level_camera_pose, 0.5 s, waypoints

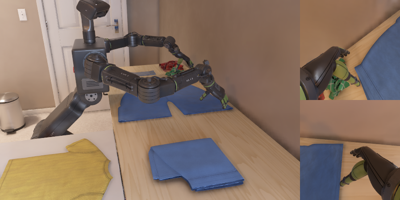R 316 561 1221, -13 90 42, 97 19 -12, 96, tips 15 -12 123, 21 106 124, 4 106 125, -13 107 122, -28 104 102. L 221 546 1692, -2 100 1, -98 -1 -21, 96, tips 15 12 123, 21 -106 124, 4 -106 125, -13 -107 122, -28 -104 102. Base. Camera 1423, -1 41 91, 100 2 0
R579640555487590542597519488096t500500500i500500500m500500500r500500500l500500500 L555637673498600501402499479096t500500500i500500500m500500500r500500500l500500500 B500500500

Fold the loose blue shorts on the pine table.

R595629574500600501598500519096
